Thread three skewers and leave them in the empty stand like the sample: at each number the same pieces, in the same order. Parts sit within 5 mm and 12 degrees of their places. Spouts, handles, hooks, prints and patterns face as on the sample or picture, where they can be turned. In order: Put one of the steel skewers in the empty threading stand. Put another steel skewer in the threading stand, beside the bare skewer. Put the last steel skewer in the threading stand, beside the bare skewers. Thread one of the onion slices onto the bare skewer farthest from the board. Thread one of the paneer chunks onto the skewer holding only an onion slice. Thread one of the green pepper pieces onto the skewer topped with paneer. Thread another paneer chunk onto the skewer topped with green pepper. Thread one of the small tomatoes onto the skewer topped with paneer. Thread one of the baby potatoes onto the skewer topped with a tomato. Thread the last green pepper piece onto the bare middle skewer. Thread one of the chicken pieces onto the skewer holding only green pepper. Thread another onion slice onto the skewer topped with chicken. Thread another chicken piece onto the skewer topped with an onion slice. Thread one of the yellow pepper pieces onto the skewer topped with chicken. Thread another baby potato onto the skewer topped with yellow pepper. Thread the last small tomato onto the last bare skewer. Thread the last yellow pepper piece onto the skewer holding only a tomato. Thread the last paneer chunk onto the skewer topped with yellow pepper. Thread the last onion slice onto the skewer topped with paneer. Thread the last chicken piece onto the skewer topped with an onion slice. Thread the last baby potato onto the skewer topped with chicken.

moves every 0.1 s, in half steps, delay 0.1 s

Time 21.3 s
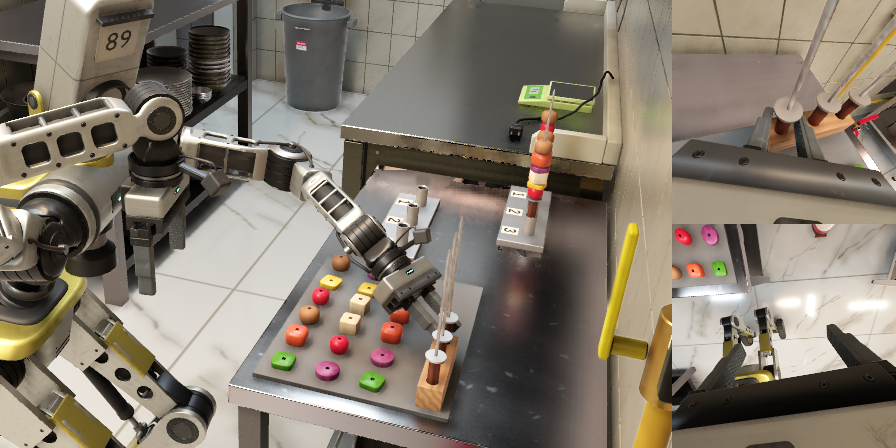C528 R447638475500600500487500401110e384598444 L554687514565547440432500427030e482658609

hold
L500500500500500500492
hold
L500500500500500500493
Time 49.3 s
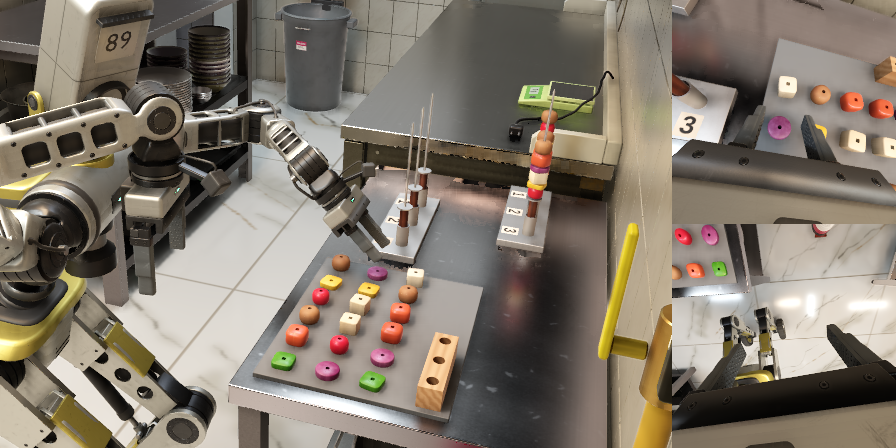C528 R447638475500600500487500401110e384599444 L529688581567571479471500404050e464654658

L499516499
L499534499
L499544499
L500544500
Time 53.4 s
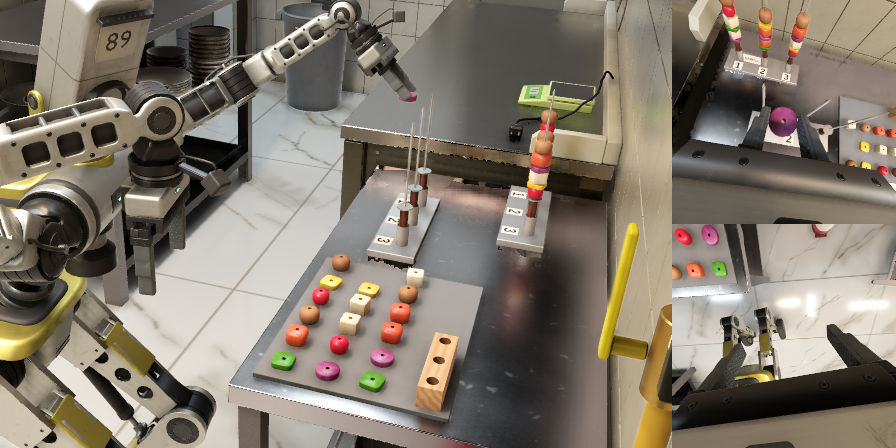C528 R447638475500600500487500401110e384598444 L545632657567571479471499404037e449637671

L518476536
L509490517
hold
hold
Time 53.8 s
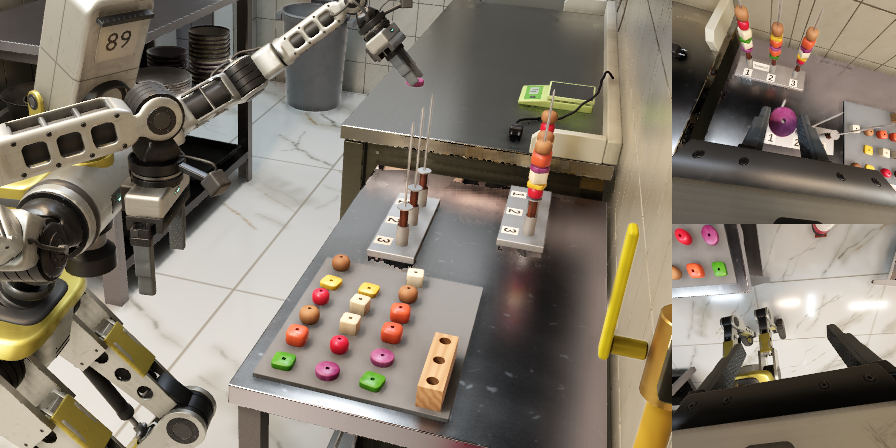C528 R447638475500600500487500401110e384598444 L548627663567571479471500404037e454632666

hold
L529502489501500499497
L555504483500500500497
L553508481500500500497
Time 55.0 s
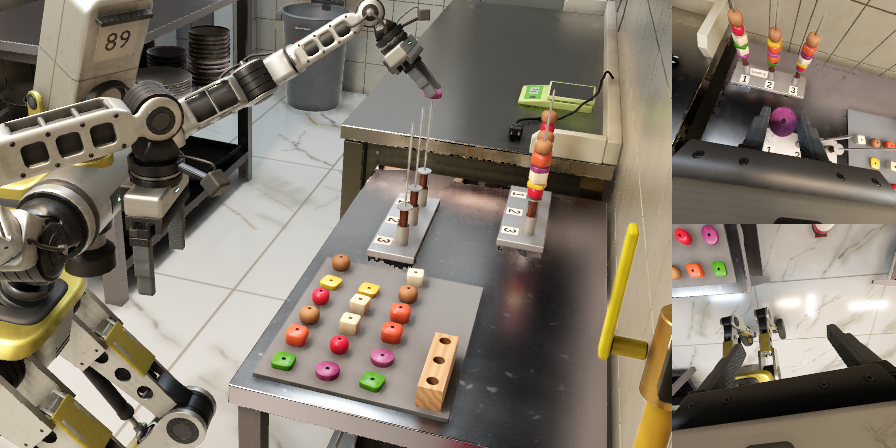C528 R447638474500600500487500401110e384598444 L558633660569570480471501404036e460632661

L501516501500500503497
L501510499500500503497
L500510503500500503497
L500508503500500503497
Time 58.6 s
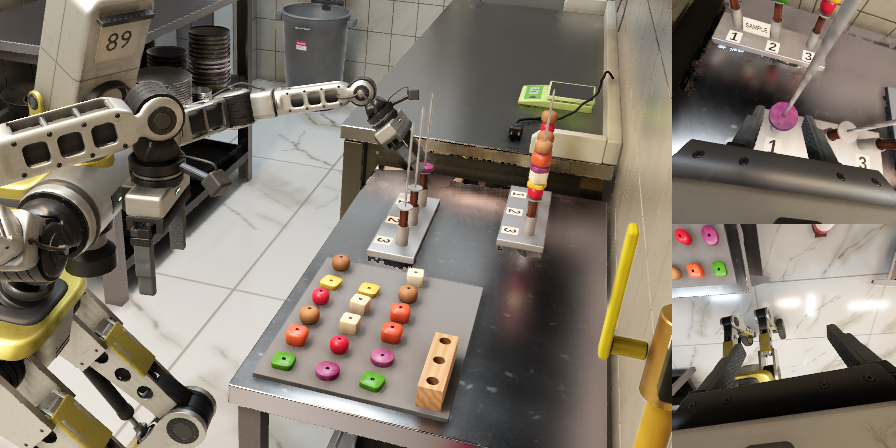C528 R447638474500600500487500401110e384598444 L555676661568571480471500404051e448651672

L411502496
L421506459500502500500
L438510423
L456512401
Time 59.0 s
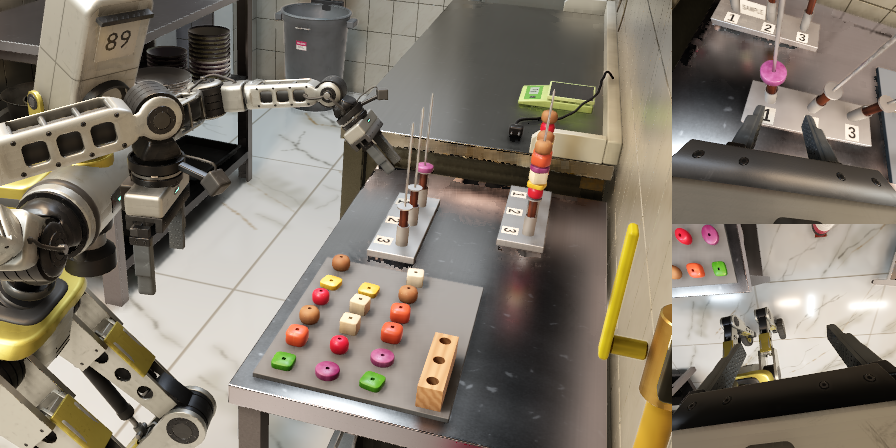C528 R447638475500600500487500401110e384598444 L538677656568570480471500404051e431649680

L464510398500500500497
L469510396500500500497
L471510396499502501497
L473510395
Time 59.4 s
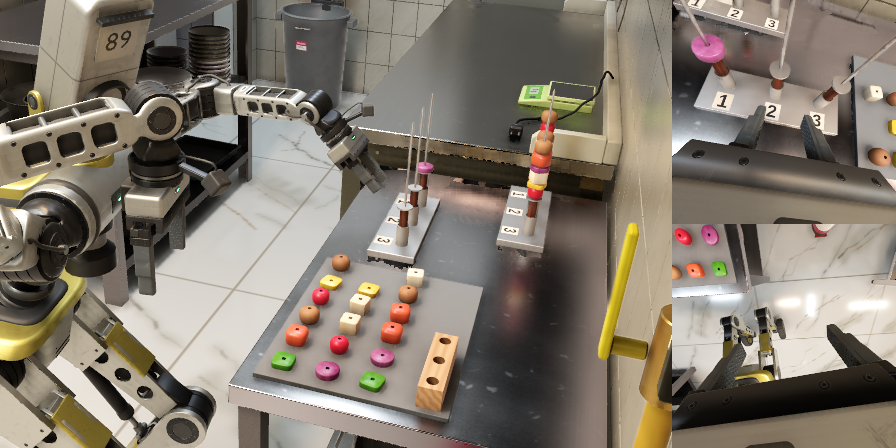C528 R447638475500600500487500401110e384598444 L530679635568570480471501404045e429649681

L474510396500500500497e539506487
L476510395500500500500e550504481
L478508395
L483510393
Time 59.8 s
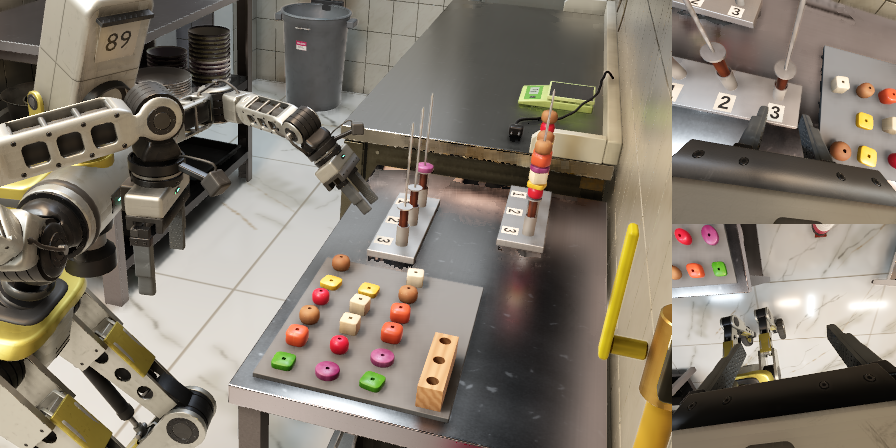C528 R447638475500600500486500401110e384598444 L524681612568571479470500404042e438650678

L485510393
L487510391
L488510393500502500500
L488510393
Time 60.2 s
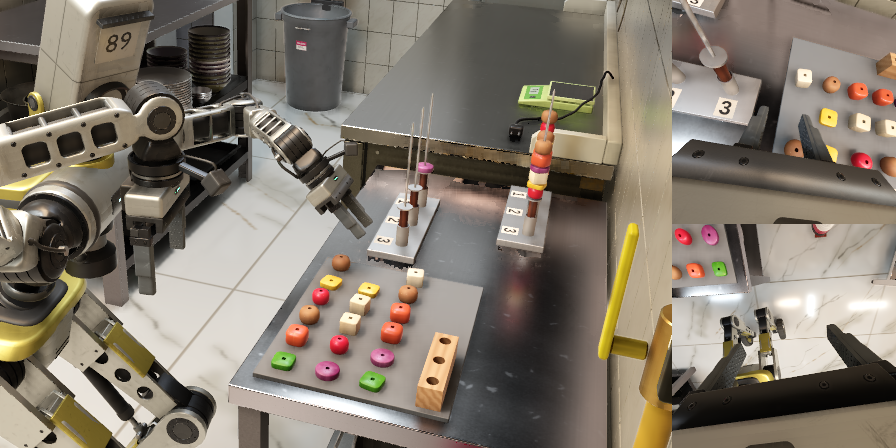C528 R447638475500600500487500401110e384599444 L521683589568571479470500405042e453654668

L490510394
L491510393
L491510393e561506409
L490508391
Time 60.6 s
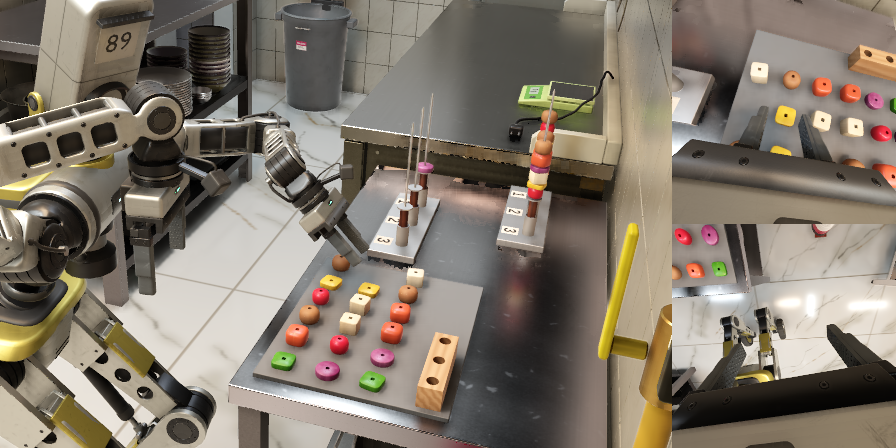C528 R447638475500600500487500401110e384599444 L519685566567571479470500405042e469658651

L490508394
L490510397
L490508403499502501500
L492506421
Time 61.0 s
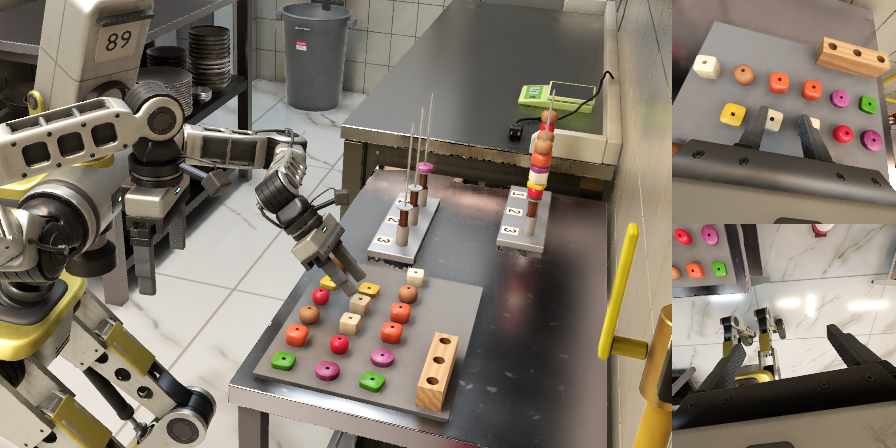C528 R447638475500600500487500401110e384598444 L516687544567571479470500405042e479659630

L493506444
L496502469
hold
hold
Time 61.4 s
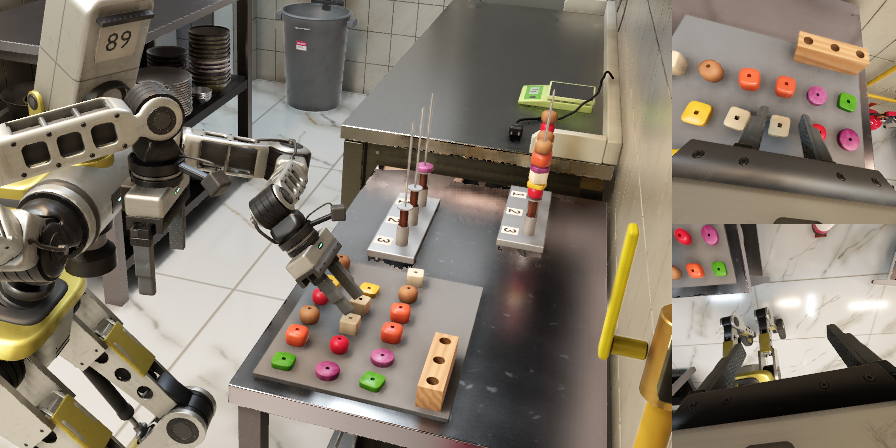C528 R447638474500600500487500401110e384598444 L515688534567571478469500405042e481660617

hold
L501518501
L501534501
L501544501
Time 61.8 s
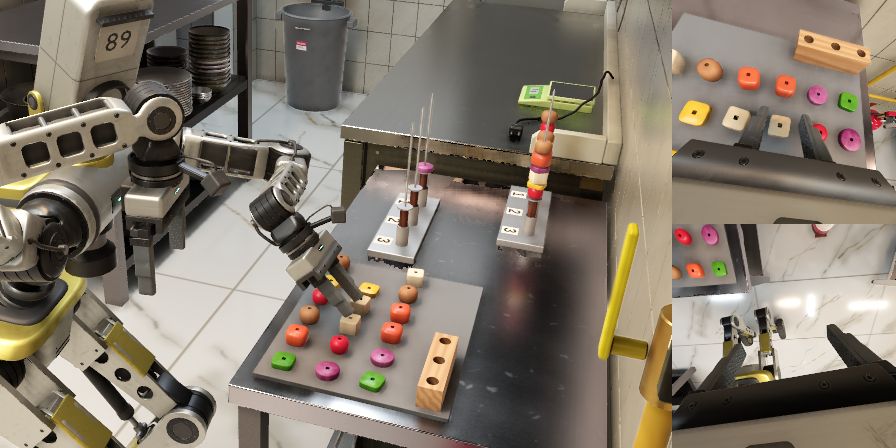C528 R447638475500600500487500401110e384598444 L515690534567571478469500405042e481660617

L500544500
L500536500
L500524500e499504501
hold
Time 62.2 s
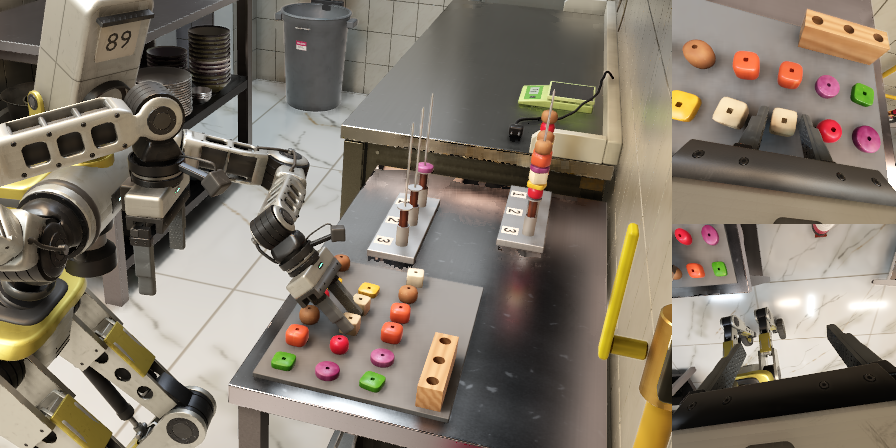C528 R447638475500600500487500401110e384598444 L515698534567571478469500405042e480665618

L500502500
hold
L500500500500500500497
hold
L500500500500500500497
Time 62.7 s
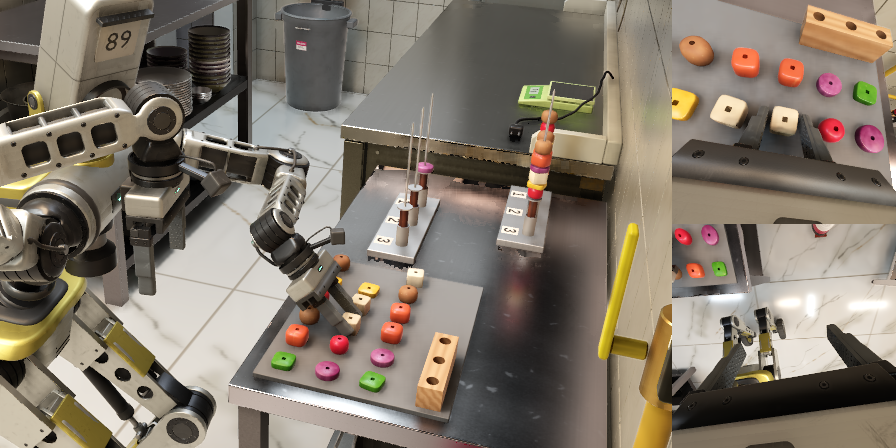C528 R447638475500600500487500401110e384598444 L515699534567571478469500405039e480665618

hold
L500500500500500500497
hold
L500500500500500500497
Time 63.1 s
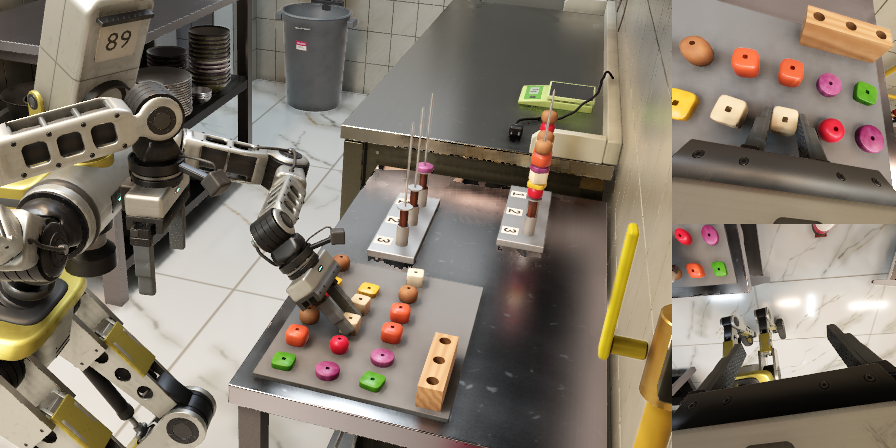C528 R447638475500600500487500401110e384598444 L515699534567571478469500405033e480665618

hold
L500500500500500500497
hold
L500486500
L500462500
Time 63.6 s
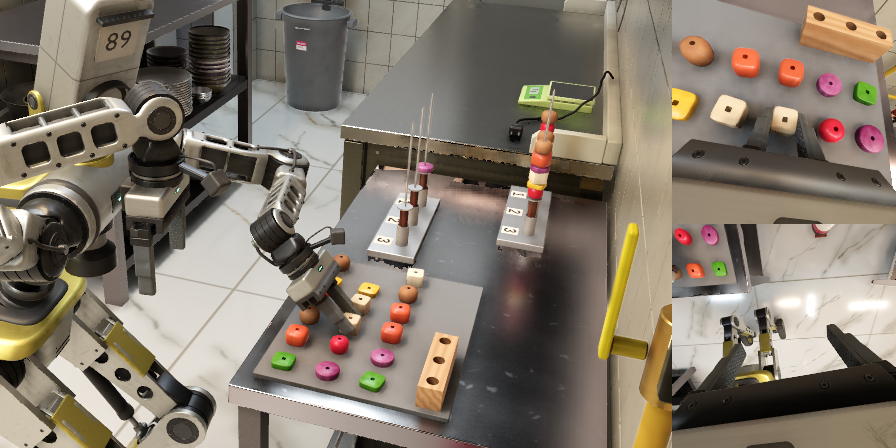C528 R447638475500600500487500401110e384598444 L515699534567571478469500405031e480665618

L500436506
L501416520
L504414542
L506424566
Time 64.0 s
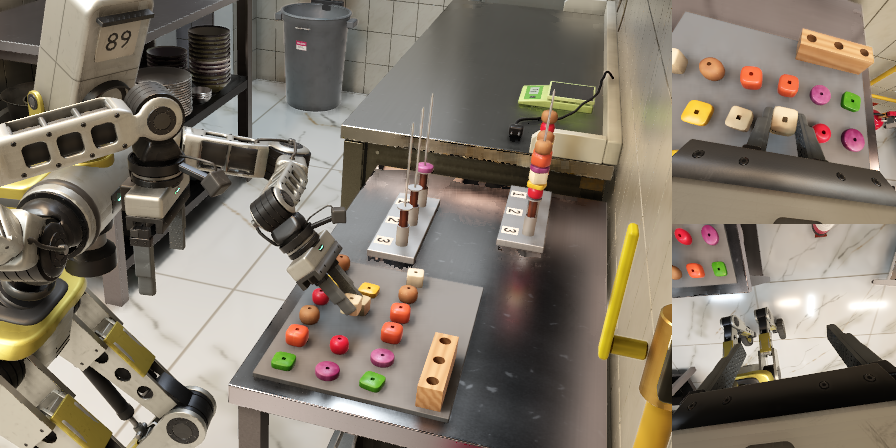C528 R447638474500600500487500401110e384598444 L515687536567571478469500405030e481659619

L508438585
L510450594
L509458599
L510460600
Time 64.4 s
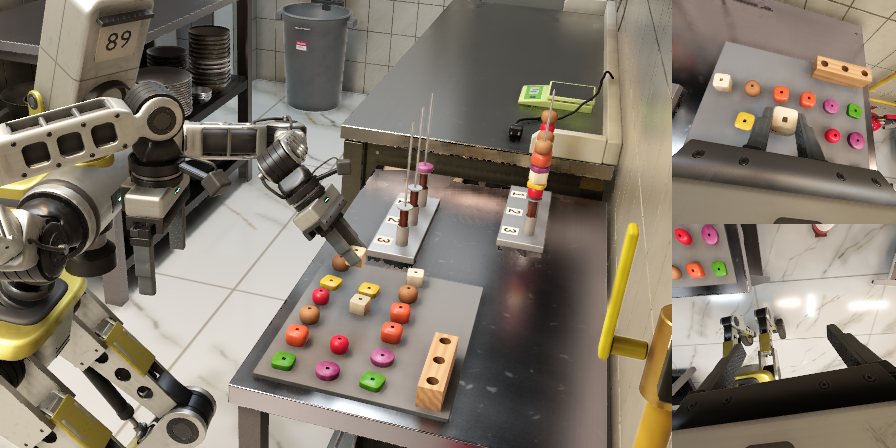C528 R447638475500600500487500401110e384598444 L517673552567571478469500405030e478653634

L510460600
L510460600500498500500e450478579
L510460600
L509462599
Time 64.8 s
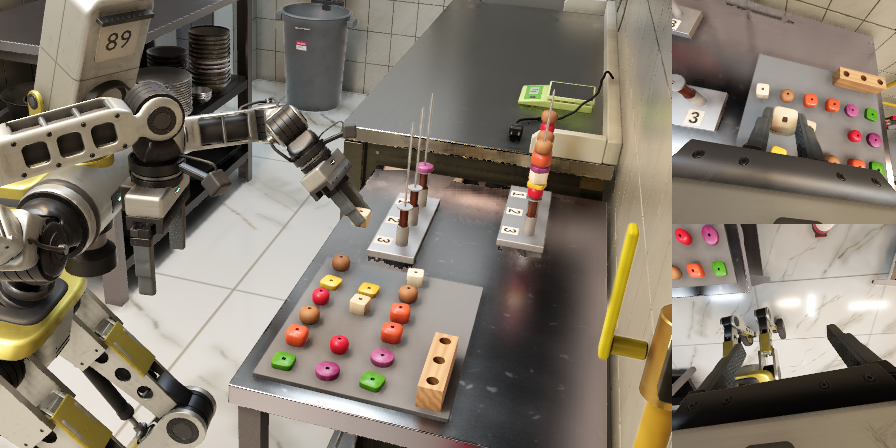C528 R447638475500600500487500401110e384598444 L519664574567571478469500405030e469649653

L510462600
L513460600
L517460599
L520460598
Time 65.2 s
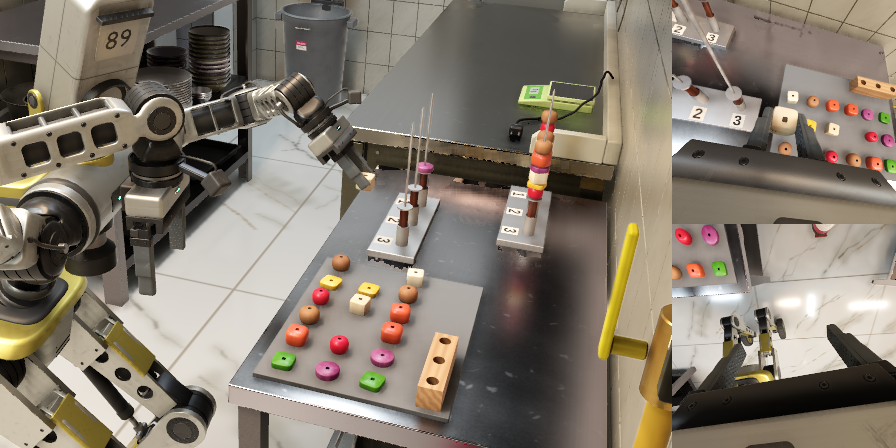C528 R447638475500600500487500401110e384598444 L522656595567571478469500405030e456647666

L521460597501498499500
L526460595
L531460595
L534460595
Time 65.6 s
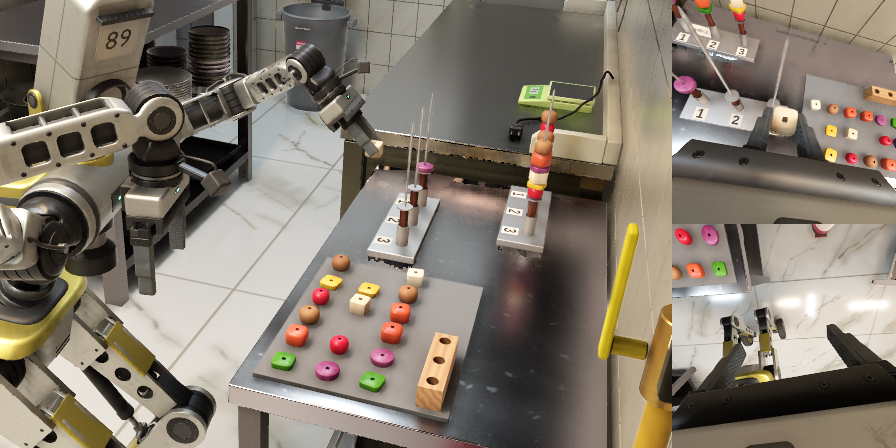C528 R447638475500600500487500401110e384598444 L526647616568570479470500405030e447646673

L538460594
L541460591500498500500
L542460589
L545460589
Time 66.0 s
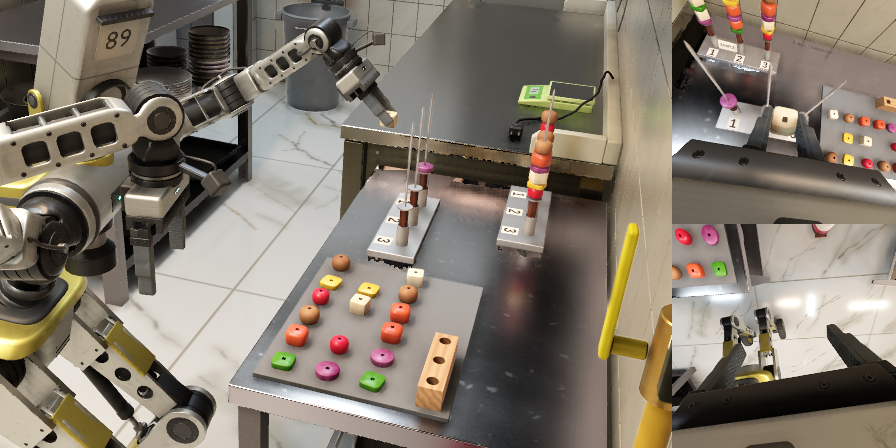C528 R447638475500600500487500401110e384598444 L535639636568571479470500404030e446644673

L544462588
L544462585
L538466574
L531474557
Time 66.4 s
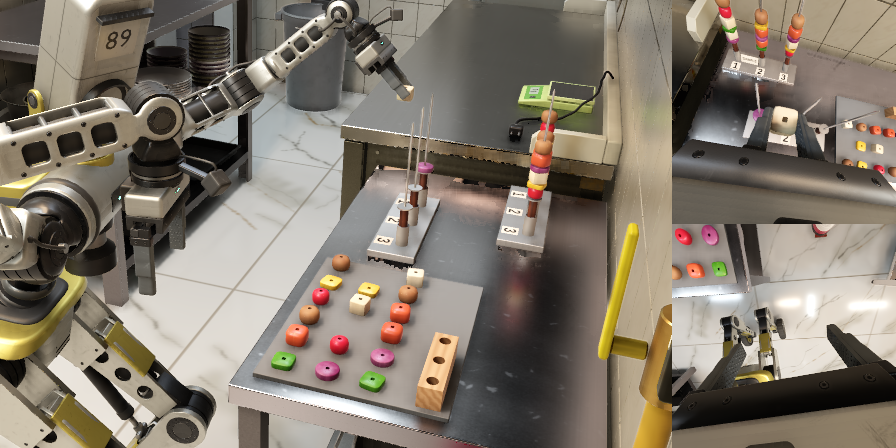C528 R447638475500600500487500401110e384598444 L544630654568571479470499404030e453639669

L521484536
L509492517
hold
hold
